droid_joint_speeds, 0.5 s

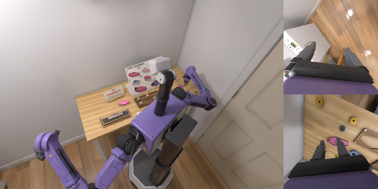R joints 115 145 78 118 -81 -113 -1, 169 -658 107, 6 -24 -97, -18 95 -25, 38. L joints 144 111 71 115 -57 -145 166, 359 588 285, 26 31 -91, -88 -32 -36, 94. Torso joints 752. Base. Camera -181 445 1142, 42 -50 -76, -73 -68 4

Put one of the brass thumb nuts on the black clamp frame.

[0.02, -0.10, 0.02, -0.80, 0.27, -0.12, -0.31, 0.60, 0.00, 0.00, -0.01, 0.00, -0.01, 0.00, 0.00, 0.00, 0.001, 0.000, 0.000, 0.000]
